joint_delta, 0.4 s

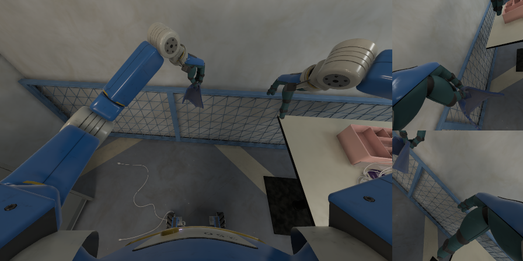R joints 56 96 -51 131 69 -63 59, 506 -288 1121, 0 0 -100, 100 0 0, 96, tips 15 -12 123, 21 106 124, 4 106 125. L joints 59 25 -31 88 53 -81 7, 643 -10 1107, 3 -3 -100, -71 70 -5, 0, tips 17 -42 122, 22 -56 126, 3 -51 123. Torso joints 690. Base. Camera 129 -3 1472, 60 -1 -80, -1 -100 0

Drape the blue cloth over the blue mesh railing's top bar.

R500501500500500501500500 Lt502470484i497526487m502508495 B621480484
